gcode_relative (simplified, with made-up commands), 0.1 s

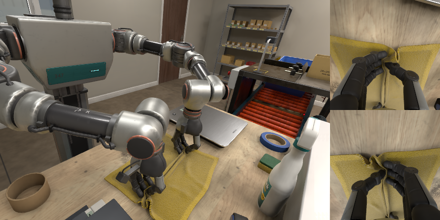R 686 -90 21, 0 0 -100, -99 -12 0, 3, tips 0 -8 143, 23 6 145, 0 13 147, -23 7 145. L 659 130 20, 0 0 -100, 99 11 0, 5, tips 0 8 143, 23 -5 144, 0 -14 147, -23 -9 146. Camera 912 -320 445, -56 68 -46, 74 67 8

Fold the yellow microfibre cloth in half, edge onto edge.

T1 G91 G1 X0.0 Y0.0 Z0.0 A0.0 B0.0 C0.0 S0.0
T2 G91 G1 X0.0 Y0.0 Z0.0 A0.0 B0.0 C0.0 S0.0
